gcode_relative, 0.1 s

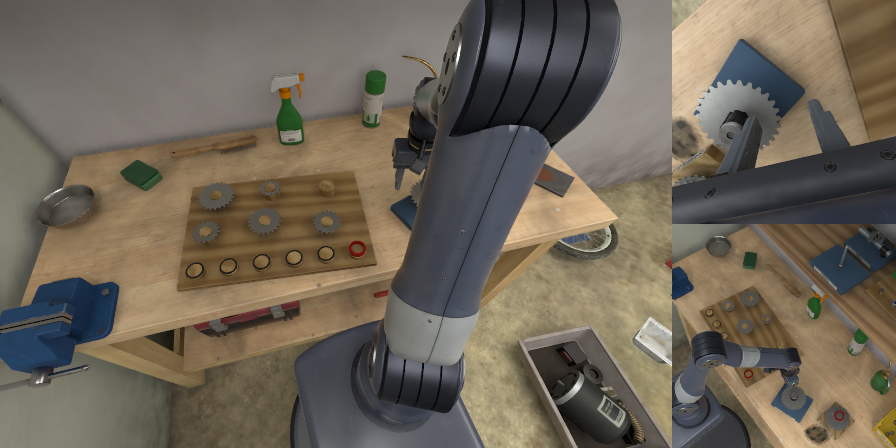R 428 -189 127, 1 0 -100, 32 95 0, 51. Camera 9 131 668, 55 -17 -82, -30 -95 0

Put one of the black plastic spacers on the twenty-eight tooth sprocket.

G91 G1 X-6.0 Y24.0 Z-5.1 A-0.3 B0.0 C3.1 S34.7
